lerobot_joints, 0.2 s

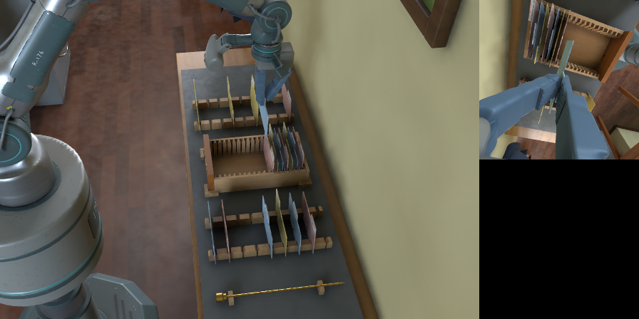R joints -3 32 88 2 60 -80, 622 44 207, -1 3 -100, -99 13 1, 1. Torso joints 221. Base. Camera 305 -898 1041, 18 66 -73, 97 -26 1
{"j1.pos": -3.4, "j2.pos": 31.8, "j3.pos": 88.3, "j4.pos": 2.1, "j5.pos": 60.1, "j6.pos": -80.3, "grip.pos": 1, "t1.pos": 221.2, "forward.pos": 0.0, "left.pos": 0.0, "turn_left.pos": 0.0}

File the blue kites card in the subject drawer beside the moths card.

{"j1.pos": 0.3, "j2.pos": 32.1, "j3.pos": 91.8, "j4.pos": 2.1, "j5.pos": 56.6, "j6.pos": -84.1, "grip.pos": 0, "t1.pos": 221.1, "forward.pos": 0.0, "left.pos": 0.0, "turn_left.pos": 0.0}
